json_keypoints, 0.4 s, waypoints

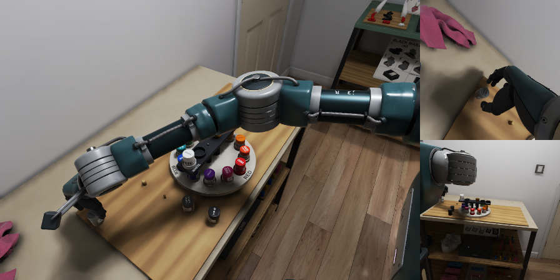R 649 209 72, 0 0 -100, 99 11 0, 47, tips 15 16 124, 23 78 126, 7 78 125, -10 41 66, -22 39 59. Base. Camera 233 289 609, 42 -57 -71, -82 -58 -1
{"arm": {"points": [648.7, 208.7, 192.3, 615.6, 205.5, 72.2, 682.6, 213.0, 72.5], "thumb": [14.5, 15.7, 124.2], "index": [23.5, 78.3, 125.5], "middle": [6.6, 78.0, 125.3], "ring": [-10.2, 40.6, 65.8], "little": [-21.6, 39.4, 59.3]}, "base": [0.0, 0.0, 0.000]}

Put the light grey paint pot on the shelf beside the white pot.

{"arm": {"points": [650.4, 208.5, 176.8, 625.8, 206.3, 56.7, 675.7, 211.8, 56.9], "thumb": [14.6, 25.9, 124.2], "index": [23.5, 67.5, 125.5], "middle": [6.6, 67.7, 125.3], "ring": [-10.3, 40.6, 65.4], "little": [-21.4, 39.4, 59.3]}}
